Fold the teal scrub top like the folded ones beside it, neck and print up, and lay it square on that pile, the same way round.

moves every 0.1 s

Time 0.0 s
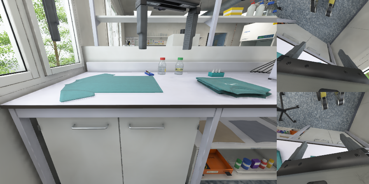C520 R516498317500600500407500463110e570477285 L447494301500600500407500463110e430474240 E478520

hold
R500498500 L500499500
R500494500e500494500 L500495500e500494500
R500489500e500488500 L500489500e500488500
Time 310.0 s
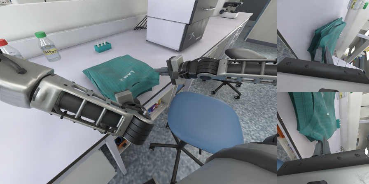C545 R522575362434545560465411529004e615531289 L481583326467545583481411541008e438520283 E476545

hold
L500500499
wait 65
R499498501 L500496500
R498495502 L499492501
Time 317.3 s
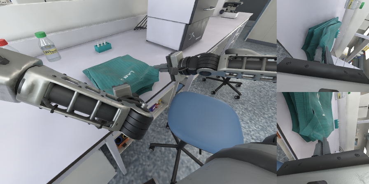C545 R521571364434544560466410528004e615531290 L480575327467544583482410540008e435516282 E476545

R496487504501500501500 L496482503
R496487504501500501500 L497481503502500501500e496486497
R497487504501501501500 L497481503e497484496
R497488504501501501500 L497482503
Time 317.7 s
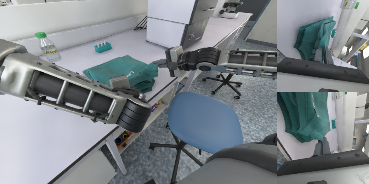C545 R519565365434542562467409527004e614531291 L478568328466542584483409538008e434511280 E476545

R497489503501500501500 L497483503501500500500
R497490503 L497485502
R497492502 L498488501501500501500
R498493502 L499491501
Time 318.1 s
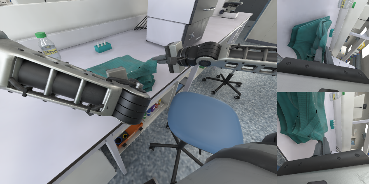C545 R518562366433541562468409526004e614530292 L477562329466541585483409538008e431507279 E476545

L499494501
R500499500501500501500
R500500500
R500501500500500500500
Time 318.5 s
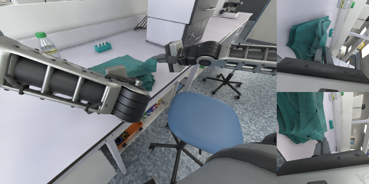C545 R518561367433540562469409525004e614530292 L477561329466541585483409537008e431507278 E476545

hold
R500500500
hold
R501501499 L501501499
R502503498 L501503498
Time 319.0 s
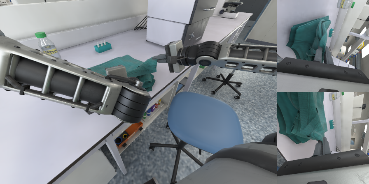C545 R518561367433541562468409526004e614530292 L477561329466541585483409537008e431507279 E476545

R502505497 L501506497500500499500
R502507497499500499500 L502508496
R503509496 L502509495499500500500
R503510496499500499500 L502511494499500500500
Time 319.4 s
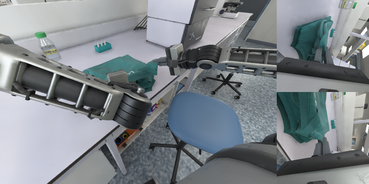C545 R519565365433542562467409527004e614531291 L478565327466542584483409538008e432509279 E476545

R503511495499500499500 L502512494499500499500
R503512495499500499500 L502513494499500499500
R503512495499500499500 L502513494498500499500
R503513495499500499500 L502514494
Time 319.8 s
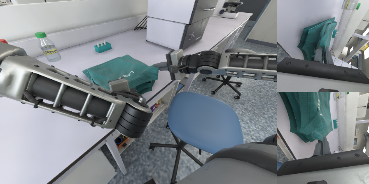C545 R520570363434544561466410528004e615531289 L479570325467544583481410540008e433512281 E476545

R503514496499500499500 L501515495499500499500
R502514496499500499500 L502515495
R501513497499500499500 L501514495499500500500
R501512497 L501512496
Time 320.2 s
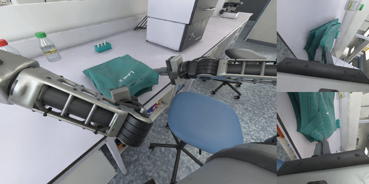C545 R521575361435546560465411529004e615531289 L479577323467545583481411541008e434516282 E476545

R501511498 L500511497
R501510498 L500511497e504505502
R500509498 L500510497e505503501
R500507498 L501508498
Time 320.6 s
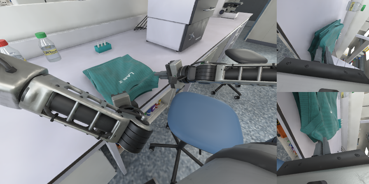C545 R521579361435546560465411529004e615531290 L479581322467545583481411541008e436518282 E476545

R500505499 L500505499
R500502500
L500501500
hold
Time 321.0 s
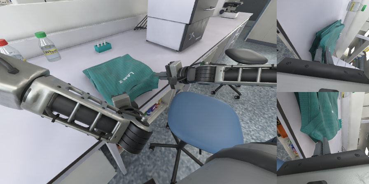C545 R521580360435546560465411529004e615532290 L479582322467545583481411541008e436519283 E476545

hold
hold
L500501500500500500504
L500502500500500500511
L500503500
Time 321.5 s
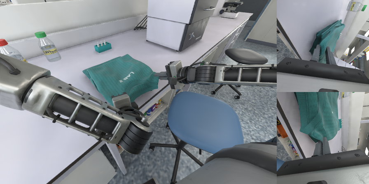C545 R521580360435546560465411529004e615532290 L480582322467545583481411541019e437519283 E476545

L500503501500500500512
L500503501
L500503500500500500512
L500503500
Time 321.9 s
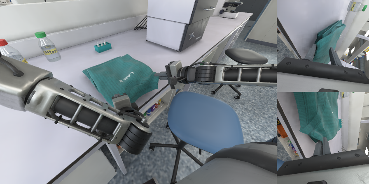C545 R521580360435546560465411529004e615532290 L480584322467545583481411541043e437520283 E476545

L500503500500500500506
L501504499
L501504497
L503504494
